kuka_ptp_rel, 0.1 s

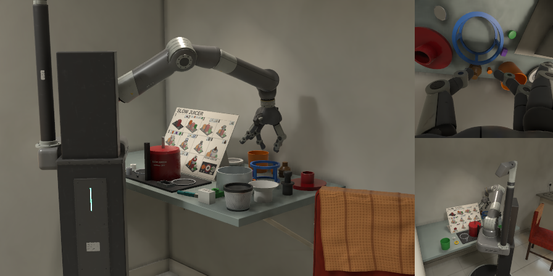R joints 102 52 39 70 -44 71 -131, 214 -690 885, 17 -7 -98, 70 71 7, 44, tips 0 -35 176, 30 119 162, 0 32 178, -30 119 162. Torso joints 673. Base. Camera -2009 -287 1317, 98 -6 -17, -7 -100 -1

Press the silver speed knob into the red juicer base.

GRIP(44.1)
SET_base({forward -12.6, left 0.0, turn_left -0.03})
